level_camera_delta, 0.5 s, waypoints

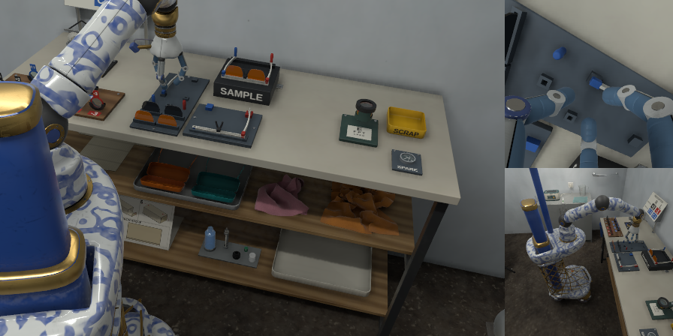R -201 738 1289, 0 100 -2, 22 2 98, 34, tips 0 -25 146, 21 13 147, -22 12 146. Base. Camera 798, 5 63 77, 100 -7 0

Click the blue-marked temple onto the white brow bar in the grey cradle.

R486531511501500500501t500500500i501501500m500500500 B500500500
